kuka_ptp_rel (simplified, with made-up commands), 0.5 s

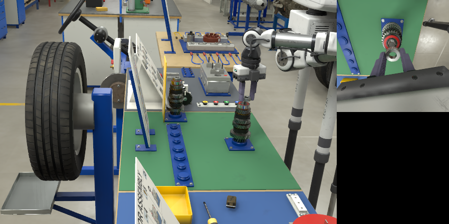R joints -115 108 72 140 65 88 48, 463 184 207, 0 0 -100, -97 -25 0, 33. Torso joints 684. Base. Camera 883 1626 748, -8 -92 -38, -100 8 4

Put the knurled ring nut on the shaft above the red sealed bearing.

PTP_REL {A1 1.86, A2 0.48, A3 0.55, A4 1.48, A5 0.19, A6 -1.33, A7 -3.03}
GRIP(0.0)
